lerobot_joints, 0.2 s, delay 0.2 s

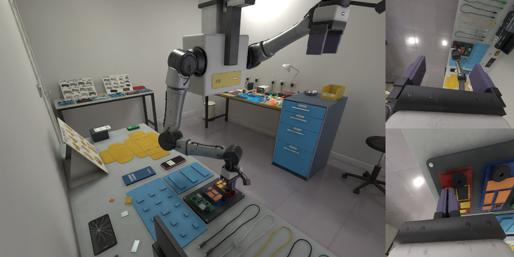R joints -11 12 -25 109 6 -94 27, 289 -151 836, 0 0 -100, 1 -100 0, 2. L joints 117 6 -92 76 116 -97 71, 508 -52 1435, 0 0 -100, 0 -100 0, 94. Torso joints 528. Base. Camera 752 -704 1449, -74 54 -40, 59 80 -2
{"right_j1.pos": -10.9, "right_j2.pos": 11.9, "right_j3.pos": -25.2, "right_j4.pos": 108.8, "right_j5.pos": 6.1, "right_j6.pos": -94.1, "right_j7.pos": 26.8, "right_grip.pos": 2, "left_j1.pos": 116.9, "left_j2.pos": 6.0, "left_j3.pos": -92.5, "left_j4.pos": 75.7, "left_j5.pos": 116.0, "left_j6.pos": -96.9, "left_j7.pos": 70.8, "left_grip.pos": 100, "t1.pos": 528.4, "forward.pos": 0.0, "left.pos": 0.0, "turn_left.pos": 0.0}

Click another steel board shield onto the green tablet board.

{"right_j1.pos": -13.2, "right_j2.pos": 14.5, "right_j3.pos": -18.3, "right_j4.pos": 115.6, "right_j5.pos": 9.4, "right_j6.pos": -98.5, "right_j7.pos": 28.9, "right_grip.pos": 28, "left_j1.pos": 117.0, "left_j2.pos": 5.9, "left_j3.pos": -92.4, "left_j4.pos": 75.7, "left_j5.pos": 116.0, "left_j6.pos": -96.9, "left_j7.pos": 70.8, "left_grip.pos": 100, "t1.pos": 528.1, "forward.pos": 0.0, "left.pos": 0.0, "turn_left.pos": 0.0}
